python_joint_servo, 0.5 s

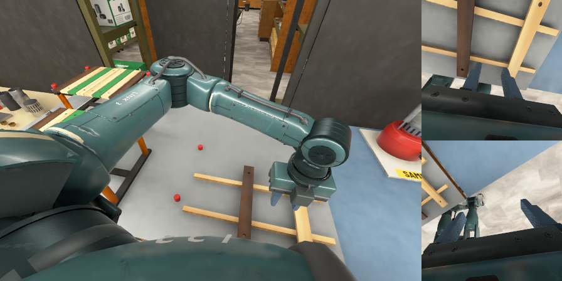R joints -10 99 27 121 -74 99 -144, 329 -378 260, 0 0 -100, 0 -100 0, 110. L joints 88 12 -95 107 87 -86 111, 353 -23 119, 0 0 -100, 29 -96 0, 40. Torso joints 387. Base. Head 30 45. Camera 100 40 518, 62 35 -70, 49 -87 0
right.servo_j([-0.180, 1.726, 0.467, 2.119, -1.290, 1.730, -2.520])
right.gripper.move(0.110)
left.servo_j([1.539, 0.217, -1.652, 1.863, 1.516, -1.496, 1.946])
left.gripper.move(0.040)
torso.move(0.387)
base.move(0.000, 0.000, 0.000)
head.move(0.517, 0.780)

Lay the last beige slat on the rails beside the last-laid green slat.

right.servo_j([-0.177, 1.730, 0.471, 2.116, -1.283, 1.734, -2.521])
left.servo_j([1.528, -0.029, -1.663, 1.614, 1.525, -1.482, 1.943])
torso.move(0.385)
